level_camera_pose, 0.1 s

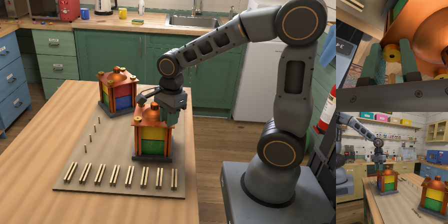R 26 472 739, 0 100 0, -65 0 76, 24. Base. Camera 649, 3 52 86, 100 -5 0
R507618435500600500435500576024 B500500500

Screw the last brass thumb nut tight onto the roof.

R507618435500600500480500598000
